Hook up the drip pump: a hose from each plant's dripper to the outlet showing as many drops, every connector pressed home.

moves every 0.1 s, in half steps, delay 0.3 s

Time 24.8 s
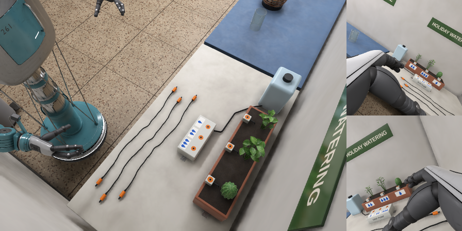C561 R415702340581529551557480420096t515488623i521606624m504606625e300707369 L429692491515528405401505486096t515512623i521394624m504394625e329698545

hold
B502502499
B508506496
B515511491
B523517486
B530523482
B537527479
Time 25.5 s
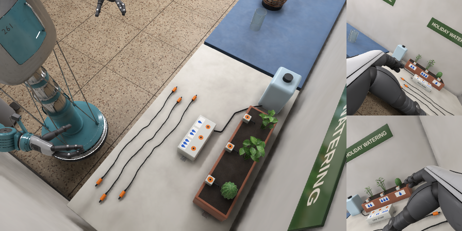C561 R417702340582528550556480420096t515488623i521606624m504606625e303707371 L433692491513528405401505488096t515512623i521394624m504394625e334698546

B542531476
B547534473
B550536471
B553538470
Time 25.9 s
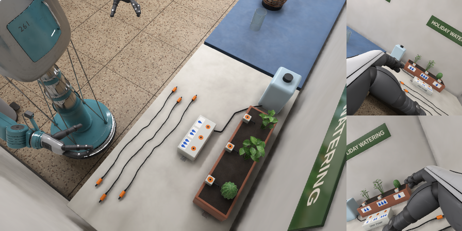C561 R428702340585529545551480416096t515488623i521606624m504606625e316707378 L454692490507528404400505494096t515512623i521394624m504394625e358698551

B554539469
B554539468
B554539469
B552538470
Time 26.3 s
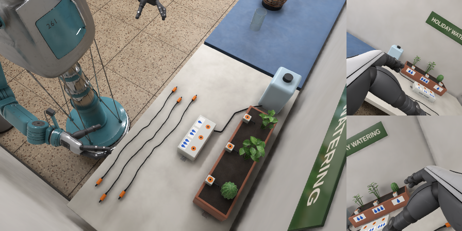C561 R445702339589529536543480412096t515488623i521606624m504606625e337707387 L485692485498528404400505503096t515512623i521394624m504394625e395698555

B548535472
B544532474
B539528477
B533524481
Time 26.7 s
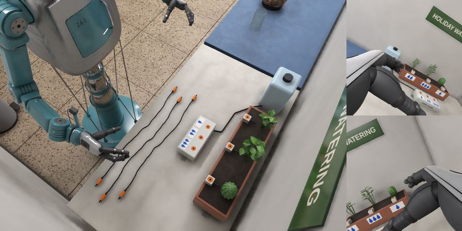C561 R462702336592529528534480408096t515488623i521606624m504606625e358707394 L515692478489528405401505513096t515512623i521394624m504394625e432698556

B527520485
B520515489
B512509493
hold
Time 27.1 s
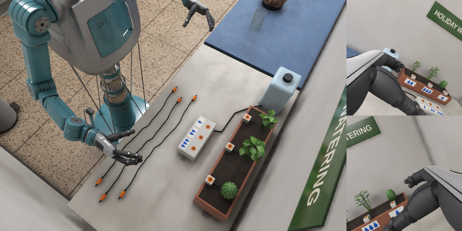C561 R473702333593529522529480406096t515488623i521606624m504606625e373707397 L535692472483528405402505519096t515512623i521394624m504394625e456698555

hold
hold
hold
hold
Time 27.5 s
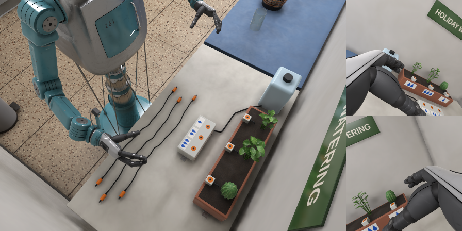C561 R474702332593529521527480406096t515488623i521606624m504606625e376707398 L538692470482528406402505520096t515512623i521394624m504394625e461698554

hold
hold
hold
R500508500e495506496 L500508500e502504504
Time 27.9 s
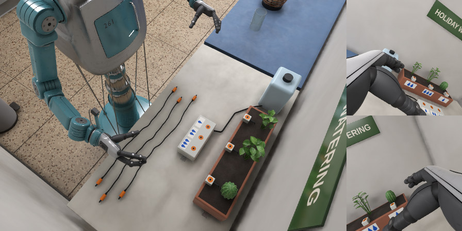C561 R474702332593529521527480406096t515488623i521606624m504606625e376707398 L538692470482528406402505520096t515512623i521394624m504394625e461698554

R500522500e489516491 L500522500e504512511
R500538500e486528488 L500536500e505526512
R500548500e486536488 L501548498e504534508
R500556500e486536488 L501558498e500536506
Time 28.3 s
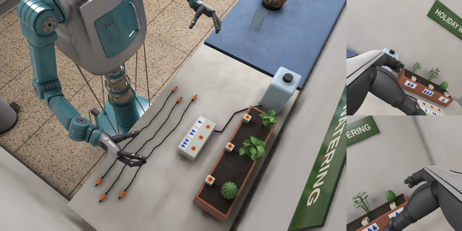C561 R474704332593529521527480406096t515488623i521606624m504606625e375708397 L538694470482528406402505520096t515512623i521394624m504394625e461699555

R500552500e489536491 L500552500e500534506
R500546500e492536494 L499542502e500534506
R500540500e494536492 L500540500e502534504
R500540500e494536492 L502540501e502534504
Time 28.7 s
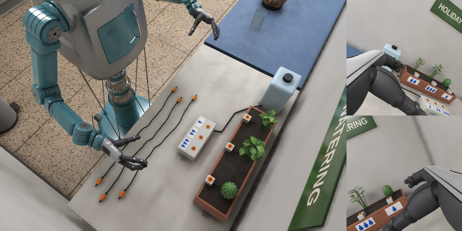C561 R474715332593529521528480406096t515488623i521606624m504606625e372716395 L538705470482528406402505520096t515512623i521394624m504394625e461707557

R500542500e494536492 L500542500e502534504
R500540500e494536492 L500540500e502534504
R500540500e492536491 L500540500e502536501
R500542500e491534489 L500542500e502536501
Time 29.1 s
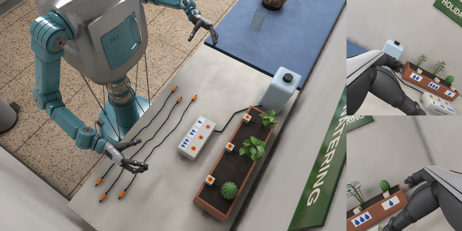C561 R474724332593529521528480406096t515488623i521606624m504606625e370724394 L538714470482528406402505520096t515512623i521394624m504394625e462714558

R500538500e491534489 L500538500e500534503
R500524500e492534491 L500526500e503530505
Re494518492 Le503516505
hold
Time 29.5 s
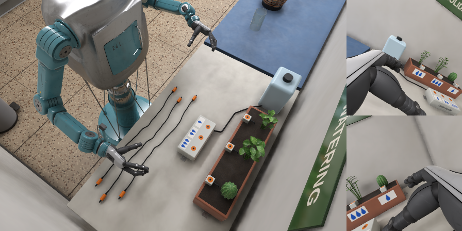C561 R474732332593529521527480406096t515488623i521606624m504606625e368731392 L538722470482528406402505520096t515512623i521394624m504394625e462721558

hold
hold
L500502500
hold
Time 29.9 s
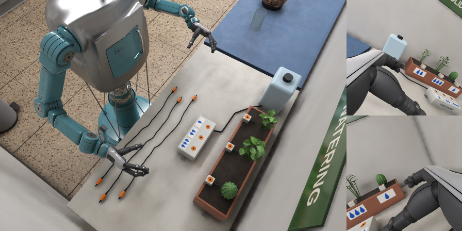C561 R474733332593529521527480406096t515488623i521606624m504606625e368733391 L538723470482528406402505520096t515512623i521394624m504394625e462723559

hold
Li498500500m500512501
Li496500500m500543488
Li495500500m501558464
Lm502542455
Li498500500m502518467
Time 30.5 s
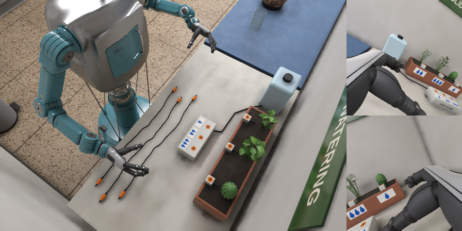C561 R474734332593529521528480406096t515488623i521606624m504606625e368733391 L538724470482528406402505520096t515512623i520394624m504403626e462723559

Lm501504486
Lm500502493
hold
Rm500499500 Lm500500497
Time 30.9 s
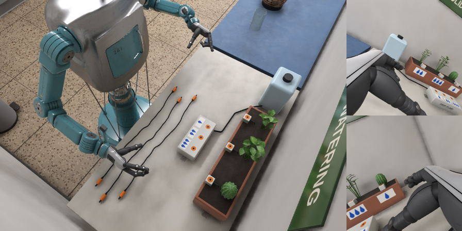C561 R474734332593529521528480406096t515488623i521606624m504606625e368733391 L538724470482528406402505520072t515512623i516395624m506456580e462723559

Ri498500500m500488501
Ri496500500m500457488
Ri495500500m501443464
Rm502458455
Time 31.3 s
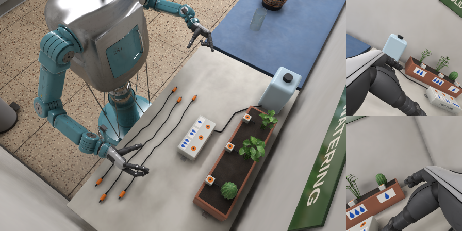C561 R474734332593529521527480406096t515488623i521606624m504605625e368733391 L538724470482528406402505520072t515512623i516394624m506457575e462723559

Ri498500500m502482467
Rm501496486
Rm500498493
Rm500499495
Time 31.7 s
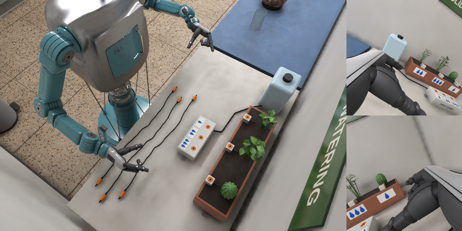C561 R474734332593529521527480406072t515488623i516604624m505546586e368733391 L538724470482528406402505520072t515512623i516394624m506456575e462723559

R502502501499500502500t500505501i500495501 L500502497503500500500t500495501i500504501
R502504501495498506500t500510501i500490501m500500499 L498502493507500498500t500490501i500510501
R506508500488496511500t500512501i500488501 L497506485512502495500t500488501i500512501
R508514499480492517500t500511499i500487495 L498510475522504492500t500489499i500513495
